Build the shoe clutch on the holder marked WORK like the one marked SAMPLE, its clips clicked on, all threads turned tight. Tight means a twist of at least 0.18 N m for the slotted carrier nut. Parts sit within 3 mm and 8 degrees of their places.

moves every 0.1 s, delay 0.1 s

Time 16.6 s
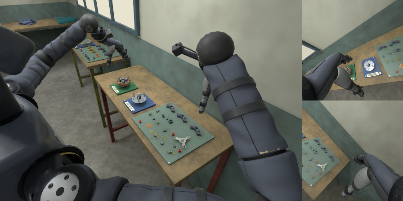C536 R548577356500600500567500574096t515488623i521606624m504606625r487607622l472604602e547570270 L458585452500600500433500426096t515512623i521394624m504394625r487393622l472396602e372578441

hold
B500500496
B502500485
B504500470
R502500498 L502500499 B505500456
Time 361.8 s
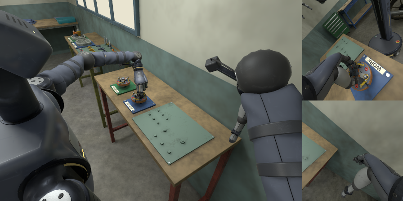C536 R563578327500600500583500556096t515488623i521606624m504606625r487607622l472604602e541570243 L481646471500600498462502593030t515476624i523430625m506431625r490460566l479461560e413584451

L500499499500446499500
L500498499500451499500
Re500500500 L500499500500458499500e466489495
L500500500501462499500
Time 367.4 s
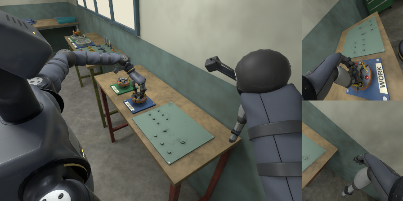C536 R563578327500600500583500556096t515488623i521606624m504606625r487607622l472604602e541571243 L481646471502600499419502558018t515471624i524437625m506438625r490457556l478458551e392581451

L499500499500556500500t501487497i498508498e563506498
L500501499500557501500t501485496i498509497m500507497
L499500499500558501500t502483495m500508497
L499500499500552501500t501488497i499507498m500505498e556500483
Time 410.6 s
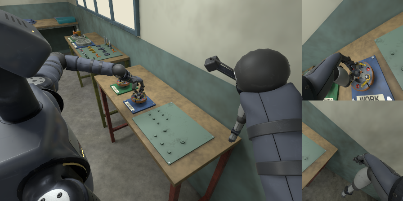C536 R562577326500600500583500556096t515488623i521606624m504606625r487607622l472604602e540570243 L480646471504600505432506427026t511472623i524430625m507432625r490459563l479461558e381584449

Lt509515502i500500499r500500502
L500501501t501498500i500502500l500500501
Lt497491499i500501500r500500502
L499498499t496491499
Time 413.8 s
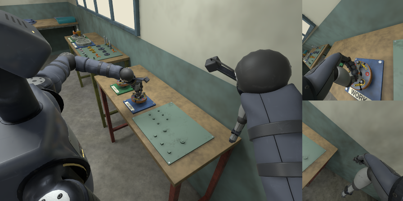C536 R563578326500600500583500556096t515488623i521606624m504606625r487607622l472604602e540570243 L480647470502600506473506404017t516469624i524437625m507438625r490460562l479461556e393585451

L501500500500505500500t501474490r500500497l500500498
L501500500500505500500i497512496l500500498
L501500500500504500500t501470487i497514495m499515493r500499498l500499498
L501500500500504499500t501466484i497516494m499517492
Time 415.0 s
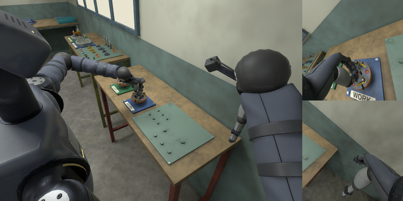C536 R563578326500600500583500556096t515488623i521606624m504606625r487607622l472604602e540570243 L480647470503600505456506411017t518469624i523437625m505438625r490458556l478458551e388585451

L501500500500504500500
L502500500500504500500t497464482i496518493
L502501499500504499500
L502501499500504499500
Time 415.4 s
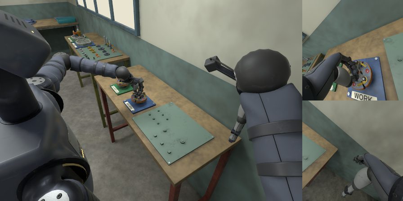C536 R563578326500600500583500556096t515488623i521606624m504606625r487607622l472604602e541570243 L480647470502600505452506413016t518469624i525437625m507439625r490457555l478458550e387585450

L502501499499504500500
L502500499499504500500
L502500499500504500500
L503500497500504500500t514472487i497520492m498515492e498497500
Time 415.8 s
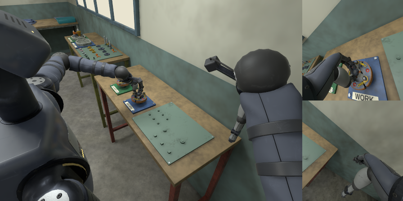C536 R563578327500600499583500556096t515488623i521606624m504606625r487607622l472604602e541570243 L480647472503600506447507415000t506452617i523439624m507444624r490457555l478458550e385585450

L502500493499504500500t512484493i498518493m498516491e498497500
L500500492499504500500e499497500
L500501493499504500500m500518491e499498500
L500501493499504500500t512484491i496517493m502519490e497501499
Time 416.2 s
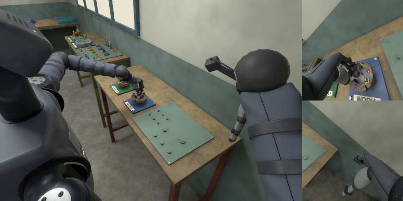C536 R563578327500600499583501556096t515488623i521606624m504606625r487607622l472604602e541570243 L480647472504600505443507418000t506447616i525442624m503443625r490457555l478458550e385583450

L500501493499504500500t513483492m502520490e496502499
L500501493499504500500t513483491i495517493e499499500
Li495517493m501521489e500499500
Lt512482490i495519493
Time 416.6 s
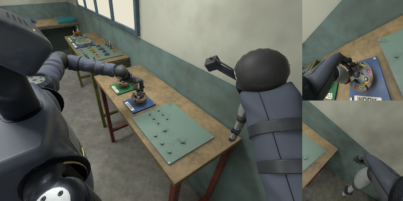C536 R563578327500600499583501556096t515488623i521606624m504606625r487607622l472604602e540570243 L481647472504600505440507421000t507446616i524443624m506443626r490457555l478458550e384583450

Lm499523487
Lm499523487
L495505497t510484492i496509496m499523488
Lt508495498i497504498m500516492r500501502l500501501
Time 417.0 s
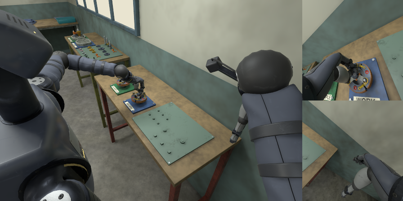C536 R563578326500600500583500556096t515488623i521606624m504606625r487607622l472604602e540570243 L482646471505600505439507421000t510445616i525452622m506441627r490457555l478458550e384583450

L494505498t505515505i498491501m500501496r500502506l501501503
R499500500 L494506498t504529508i501482503m499491498r500501506l501502507
Lt503529507i501480503m499490498r500502508l501501505
L496506499t502527506i501481502m499490499l500501503
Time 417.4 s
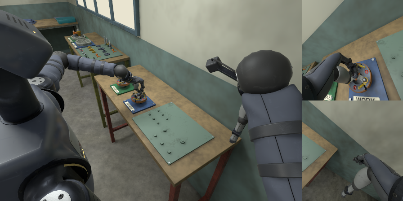C536 R563578326500600500583500556096t515488623i521606624m504606625r487607622l472604602e540570243 L482646470505600505439507421000t514451618i524445623m507438625r490458560l479460554e384583450

Lt499526505i499492500m499495500l500500502
R501500501 Lt499528505i499499500m500499500r500500502
L497507497t499530505l500500502
L497505497t499533505m500501500
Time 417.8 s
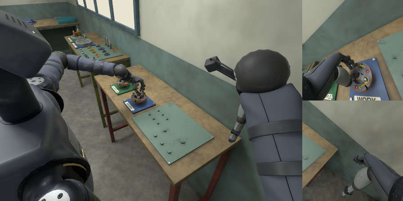C536 R563578327500600500583500556096t515488623i521606624m504606625r487607622l472604602e541570243 L481645471505600505439507421017t516460620i524428625m506429625r490460566l479460558e383583450

L496502496t499535505
R499499499 L497502495t499536504i500501500l501500501
Lt500531502
L500500500t500493500
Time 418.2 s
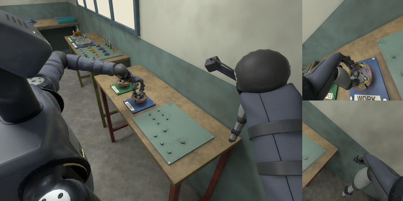C536 R563578326500600500583500556096t515488623i521606624m504606625r487607622l472604602e540570243 L480645470504600504439506421048t515494625i524430625m506430625r490460566l479461559e383583450

Lt500481500
Lt500480499
Lt500489499
hold
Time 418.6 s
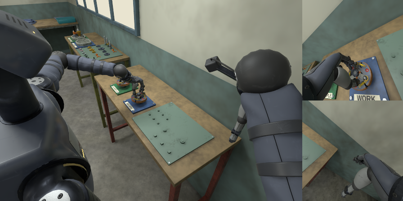C536 R563578327500600500583500556096t515488623i521606624m504606625r487607622l472604602e540570243 L480645470504600504439506421033t515479625i524431625m506430625r490460566l479461559e383583450

Lt500498500
L500500500500499500500
L500500500499491501500
L500500500498484502500
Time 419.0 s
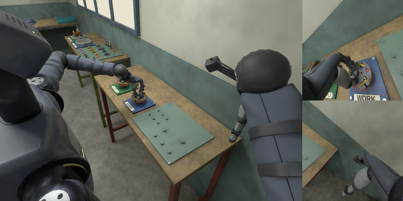C536 R563578327500600500583500556096t515488623i521606624m504606625r487607622l472604602e540570243 L480645470503600504444505418030t515476624i524431625m506430625r490460566l479461559e385583450

L500500500500487501500
L500501499503495500500
L500503499502497499500
L499505500501496499500
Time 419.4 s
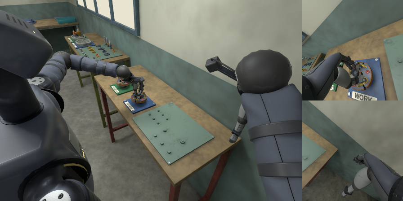C536 R563578326500600500583500556096t515488623i521606624m504606625r487607622l472604602e540570243 L480646470502600506454506412030t515476624i524431625m506430625r490460566l479461559e387584451

L499504500
Lt500496500i500504500m500504500
Lt500495500i500505500
Lt500495500i500505500m500504500
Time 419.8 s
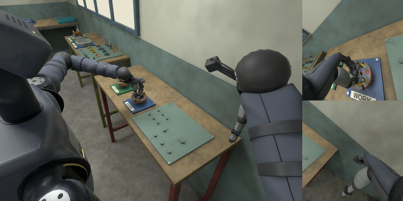C536 R563578326500600500583500556096t515488623i521606624m504606625r487607622l472604602e540570243 L480647470503600506457507410025t515473624i524434625m506433625r490460566l479461559e388584451

Lt500495500i500505500m500504500
Lt500500499i500501500m500504500
Lt500501500m500504501
Lt500497499i499503499m501500500
Lt501483495i498509497m500505497r500500498l500500499
Lt503472490i498515495m499511494r500500497l500500497
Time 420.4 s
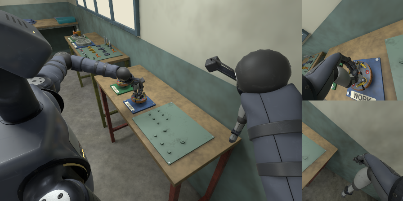C536 R563578327500600500583500556096t515488623i521606624m504606625r487607622l472604602e540570243 L480647470503600506457507410020t515471624i524436625m507437625r490460566l479461559e388584451

Lt503472490i498515495m499512494
Lr500500497
L501499500500502500500t503473490i497515495r500500497l501500498
L501500500500504500500t503472489i497516495m500511495l501499498
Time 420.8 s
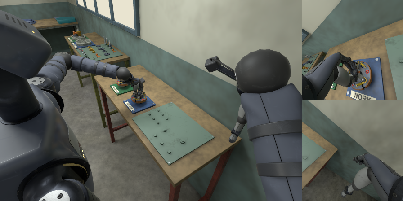C536 R563578326500600500583500556096t515488623i521606624m504606625r487607622l472604602e540570243 L480647470503600506456507410017t515469624i525437625m506438624r490460563l479460557e388584451

L501500500500506500500r500500497l500499498
L501500500500506500500t504468487i497517494m500513495r500500497l500500498
L501500500500505500500t504465484i496519492m499514493l500500498
L501500500500505500500t504464483i496520492m499515493r500499497l500500498
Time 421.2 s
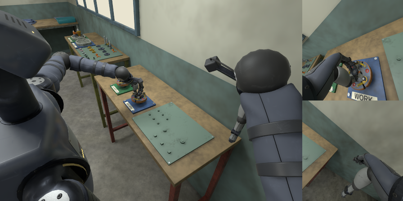C536 R563578326500600500583500556096t515488623i521606624m504606625r487607622l472604602e540570243 L480647470503600506450506414017t516470624i525437626m506439624r491460560l479460554e386584450

L501500500500505500500l500499498
L501500500500504500500
L501500500500503500500t503464483m501513494r499499499l500499499
L501500500500503500500
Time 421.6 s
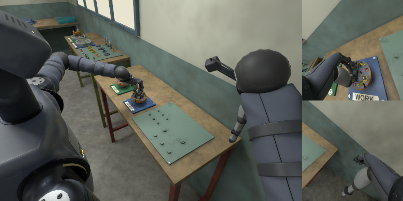C536 R563578326500600500583500556096t515488623i521606624m504606625r487607622l472604602e540570243 L480647470503600505444506417016t516469624i524437626m505439624r490459557l479459552e385584450

L501500500500504500500
L501500499500504500500r500499499
L502500499500504500500
L502500499500504500500
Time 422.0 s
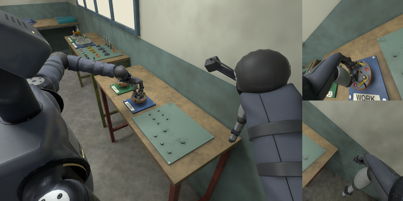C536 R563578327500600500583500556096t515488623i521606624m504606625r487607622l472604602e540570243 L480647470503600505440506420016t517469624i525437626m506439624r490458556l478458551e384584450

L501500499500504500500
L501500499500504500500t501465484
L501500499500503500500
L501500499500503500500
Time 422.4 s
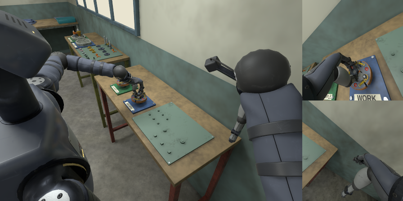C536 R563578327500600500583500556096t515488623i521606624m504606625r487607622l472604602e540570243 L480647470503600505436506423016t516469624i525437626m506439625r490458556l478458551e383584450

L501500499500504500500
L501500499499504499500
L501500499499504499500
L502500499500504500500
